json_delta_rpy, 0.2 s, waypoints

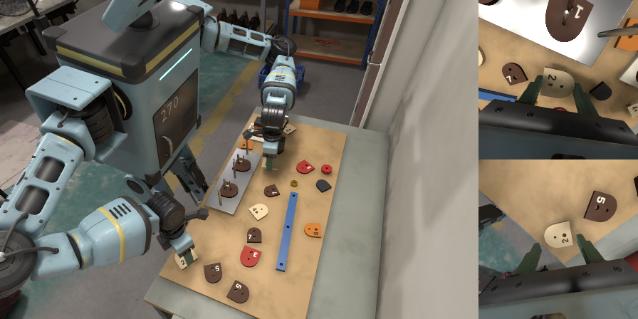R 228 -325 59, 1 0 -100, 87 -49 1, 70. L 365 92 63, 0 -1 -100, -16 99 -1, 59. Base. Camera 546 -603 840, -27 62 -73, 93 37 -4

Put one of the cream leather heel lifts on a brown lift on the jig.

{"right": {"position": {"x": -0.1, "y": -0.2, "z": -0.1}}, "left": {"position": {"x": -19.0, "y": -28.7, "z": 46.0}, "rotation": {"roll": 0.0, "pitch": 0.0, "yaw": -18.0}, "grip": 0.45}, "base": {"forward": -0.1, "left": 0.0, "turn_left": 0.0}}
